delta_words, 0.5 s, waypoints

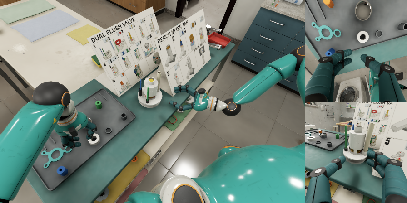R 139 578 461, -89 24 38, 35 -15 92, 50, tips 0 -34 146, 12 33 147, -12 33 146. L -207 543 231, 1 100 0, 88 -1 48, 21, tips 0 20 146, 12 -18 147, -12 -18 147. Base. Camera 666, 5 80 59, 100 -6 0

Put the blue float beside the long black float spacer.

R right 0 open 1t500500499i500500500m500500500 L left 77 down 57 near 80 ccw 4 open 1t500501500i500498500m500498500 B500500500
